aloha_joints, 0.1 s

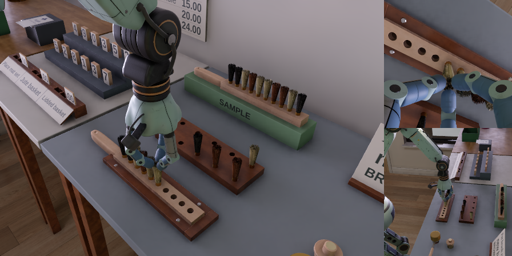R joints 16 19 116 4 37 -83, 400 -118 82, 1 0 -100, 43 90 0, 9, tips 0 -11 145, 12 7 144, -11 7 145. Torso joints 271. Base. Camera -11 -342 507, 75 28 -60, 36 -93 1
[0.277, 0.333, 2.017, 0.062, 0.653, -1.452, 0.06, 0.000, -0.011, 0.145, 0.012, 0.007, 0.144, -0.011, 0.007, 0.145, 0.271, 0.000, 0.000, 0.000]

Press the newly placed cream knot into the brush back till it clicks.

[0.275, 0.370, 2.016, 0.068, 0.626, -1.456, 0.00, 0.000, -0.010, 0.144, 0.009, 0.006, 0.144, -0.008, 0.005, 0.144, 0.270, 0.000, 0.000, 0.000]
